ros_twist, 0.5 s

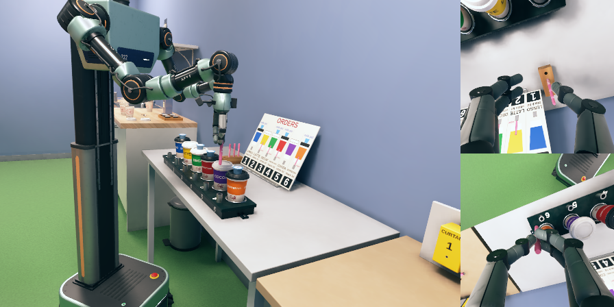R 610 -192 263, 0 0 -100, -53 85 0, 0, tips 0 -10 146, 12 4 146, -12 10 147. L 376 356 202, 0 0 -100, -51 86 0, 45, tips 0 32 145, 12 -31 147, -12 -31 146. Base. Camera 991 -1074 459, -35 90 -24, 92 38 7

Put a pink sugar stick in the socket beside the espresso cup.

right_twist: {linear: {x: 0.000, y: 0.000, z: -0.001}, angular: {x: 0.00, y: 0.00, z: 0.01}}
right_gripper: {position: 0.000}
right_thumb: {thumb_x: 0.000, thumb_y: 0.000, thumb_z: 0.000}
right_index: {index_x: 0.000, index_y: 0.000, index_z: 0.000}
right_middle: {middle_x: 0.000, middle_y: 0.000, middle_z: 0.000}
left_twist: {linear: {x: 0.000, y: 0.000, z: 0.000}, angular: {x: 0.00, y: 0.00, z: 0.00}}
left_gripper: {position: 0.045}
left_thumb: {thumb_x: 0.000, thumb_y: 0.000, thumb_z: 0.000}
left_index: {index_x: 0.000, index_y: 0.000, index_z: 0.000}
left_middle: {middle_x: 0.000, middle_y: 0.000, middle_z: 0.000}
cmd_vel: {linear: {x: 0.004, y: 0.002}, angular: {z: -0.048}}
